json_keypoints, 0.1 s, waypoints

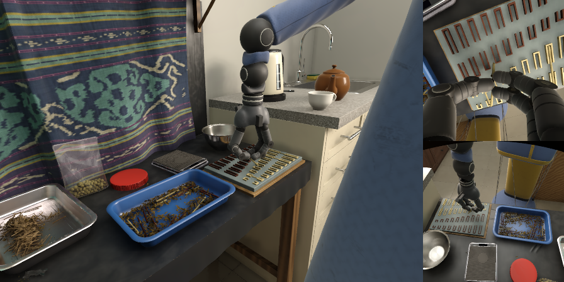R 622 -133 64, 5 1 -100, -11 -99 -1, 0, tips 0 -11 159, 15 8 160, -15 8 160. Base. Camera 49 311 385, 83 -45 -34, -49 -87 -4
{"arm": {"points": [615.5, -133.5, 184.0, 622.6, -123.0, 64.3, 620.4, -142.8, 64.1], "thumb": [0.0, -10.9, 158.6], "index": [15.2, 8.0, 160.3], "middle": [-15.2, 8.3, 160.0]}, "base": [0.0, 0.0, 0.000]}

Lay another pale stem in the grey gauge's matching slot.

{"arm": {"points": [621.5, -191.5, 177.0, 627.1, -180.0, 57.3, 629.8, -199.8, 57.1], "thumb": [0.0, -8.4, 157.4], "index": [15.2, 6.0, 159.1], "middle": [-15.2, 6.6, 159.0]}}
